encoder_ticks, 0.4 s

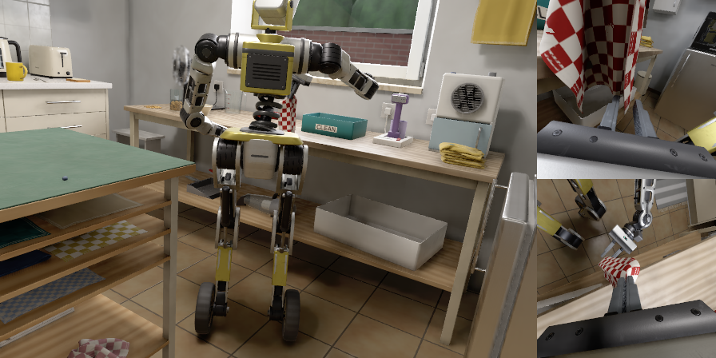R joints 60 44 -50 130 82 -97 -67, 353 -105 982, 12 32 -94, 58 75 33, 2. L joints 18 17 -56 72 -59 49 72, 331 -87 728, -8 -98 -17, -100 8 0, 24. Torso joints 397. Base. Camera -1504 -27 1121, 96 -1 -28, 2 -100 8
2731,2552,1477,3527,2978,948,1285,2,2257,2247,1409,2862,1374,2610,2866,24,397,0,0,2048

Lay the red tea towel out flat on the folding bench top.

2731,2552,1477,3527,2978,948,1284,3,2257,2244,1410,2857,1375,2611,2863,24,397,0,0,2048
